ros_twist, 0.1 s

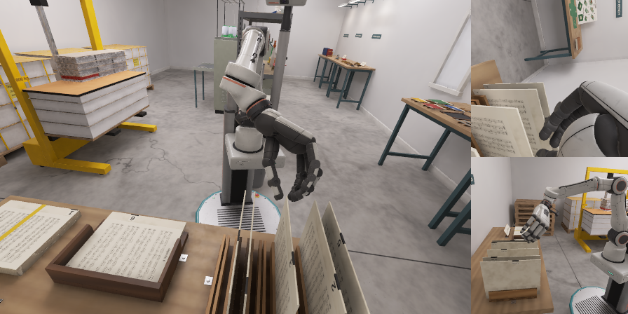R 719 -52 290, 65 -13 -75, 13 99 -7, 13, tips 21 50 176, 30 84 178, 6 84 177, -18 85 173, -39 88 155. Camera 1087 -243 616, -85 15 -51, 14 99 5

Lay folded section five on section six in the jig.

twist: {linear: {x: 0.126, y: 0.206, z: -0.032}, angular: {x: 0.35, y: -0.03, z: -0.24}}
gripper: {position: 0.013}
thumb: {thumb_x: 0.000, thumb_y: 0.000, thumb_z: 0.000}
index: {index_x: 0.000, index_y: 0.000, index_z: 0.000}
middle: {middle_x: 0.000, middle_y: 0.000, middle_z: 0.000}
ring: {ring_x: 0.000, ring_y: 0.000, ring_z: 0.000}
little: {little_x: 0.000, little_y: 0.000, little_z: 0.000}
